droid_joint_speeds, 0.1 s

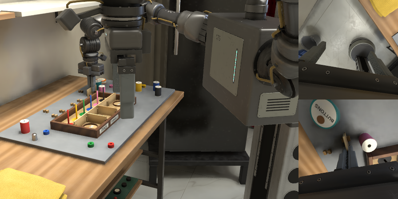R joints 109 55 -130 78 -68 15 55, 530 -543 43, 0 0 -100, -84 54 0, 3. L joints -29 147 36 89 -82 47 125, 499 405 352, 0 0 -100, 0 -100 0, 110. Torso joints 636. Camera 560 926 549, -19 -91 -36, -98 19 2

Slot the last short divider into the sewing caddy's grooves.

[0.16, 0.08, 0.03, 0.16, -0.10, -0.09, 0.05, 1.00, 0.01, -0.01, 0.00, 0.01, 0.00, 0.00, 0.01, 0.00, 0.001]
